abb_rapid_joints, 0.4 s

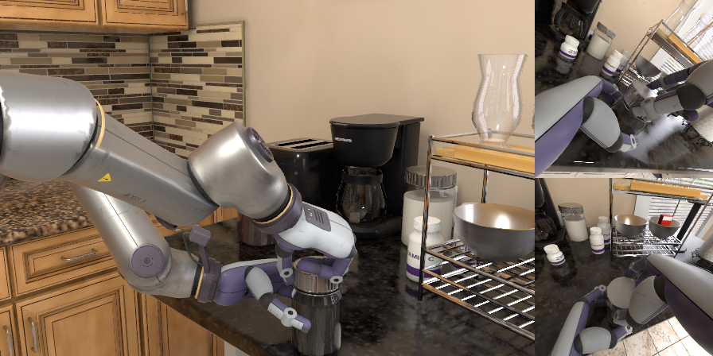R joints -27 25 105 -62 25 99, 594 -35 114, 13 46 -88, 95 -31 -2, 30, tips 14 20 137, 27 96 139, 5 36 92, -11 28 78. L joints -29 38 116 19 -44 48, 601 -37 57, 47 -81 -34, -87 -50 -2, 63, tips 16 -13 137, 26 -92 138, 5 -93 138, -15 -92 134. Camera 253 -624 413, 41 88 -23, 91 -42 0
T_ROB_R: MoveAbsJ [-26.6,25.4,104.8,-62.3,24.7,99.1], vmax, fine, tool0;
T_ROB_R: g_MoveTo 29.6;
T_ROB_R: Set_thumb [14.3,20.0,136.6];
T_ROB_R: Set_index [26.6,96.1,138.8];
T_ROB_R: Set_middle [5.5,36.1,92.1];
T_ROB_R: Set_ring [-10.9,28.1,77.6];
T_ROB_L: MoveAbsJ [-29.4,38.1,116.2,19.3,-44.1,48.0], vmax, fine, tool0;
T_ROB_L: g_MoveTo 63.4;
T_ROB_L: Set_thumb [15.5,-12.6,136.8];
T_ROB_L: Set_index [26.2,-92.2,138.0];
T_ROB_L: Set_middle [5.5,-92.8,137.8];
T_ROB_L: Set_ring [-15.4,-91.7,133.7];

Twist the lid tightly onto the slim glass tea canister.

T_ROB_R: MoveAbsJ [-26.6,26.7,108.1,-70.6,26.5,114.6], vmax, fine, tool0;
T_ROB_R: g_MoveTo 14.6;
T_ROB_R: Set_thumb [18.6,49.3,129.4];
T_ROB_R: Set_index [24.8,69.2,136.3];
T_ROB_R: Set_middle [5.5,34.3,86.9];
T_ROB_R: Set_ring [-10.9,27.7,71.2];
T_ROB_L: MoveAbsJ [-29.3,38.2,115.9,19.7,-44.0,48.1], vmax, fine, tool0;
T_ROB_L: g_MoveTo 48.4;
T_ROB_L: Set_thumb [21.6,-43.6,131.3];
T_ROB_L: Set_index [26.3,-74.8,136.2];
T_ROB_L: Set_middle [5.5,-84.3,136.6];
T_ROB_L: Set_ring [-17.4,-87.4,133.6];
